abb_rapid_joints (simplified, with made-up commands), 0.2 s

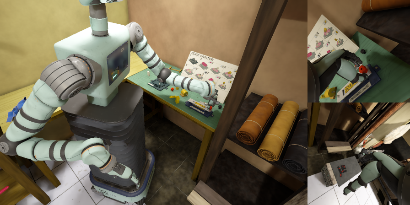R joints -36 31 2 141 39 -69 34, 241 -321 66, 0 0 -100, 100 0 0, 81, tips 13 -10 103, 18 89 104, 3 90 105. L joints 36 16 -22 82 33 -126 130, 540 246 61, 0 0 -100, -45 -90 0, 31, tips 13 -18 104, 20 -62 105, 6 -61 106. Torso joints 256. Base. Camera 439 -581 725, -23 73 -64, 95 30 0
T_ROB_R: MoveAbsJ [-35.8,31.3,2.5,140.8,38.8,-69.1,34.5], v10, fine, tool0;
T_ROB_R: g_MoveTo 80.6;
T_ROB_R: Set_thumb [12.6,-10.3,103.3];
T_ROB_R: Set_index [17.8,89.0,104.3];
T_ROB_R: Set_middle [3.4,89.6,105.3];
T_ROB_L: MoveAbsJ [36.3,16.4,-21.5,81.6,33.5,-126.4,129.5], v10, fine, tool0;
T_ROB_L: g_MoveTo 31.3;
T_ROB_L: Set_thumb [12.9,-17.7,104.1];
T_ROB_L: Set_index [19.7,-61.8,105.2];
T_ROB_L: Set_middle [5.5,-61.3,105.6];
Set_torso [255.6];
Set_base [0.0,0.0,0.0];

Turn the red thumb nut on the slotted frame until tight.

T_ROB_L: MoveAbsJ [36.3,16.5,-21.9,81.1,33.3,-125.8,129.4], v20, fine, tool0;
T_ROB_L: g_MoveTo 22.7;
T_ROB_L: Set_thumb [12.9,-21.7,104.1];
T_ROB_L: Set_index [19.7,-53.8,105.2];
T_ROB_L: Set_middle [5.5,-55.3,104.6];
